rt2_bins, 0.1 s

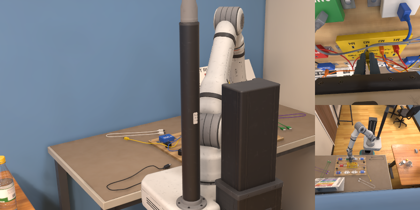R 460 -327 894, 55 5 -84, -8 100 1, 8. Base. Camera -1044 737 1576, 85 -43 -29, -46 -89 -3

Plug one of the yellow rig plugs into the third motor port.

0 128 128 128 128 128 128 255 128 128 128
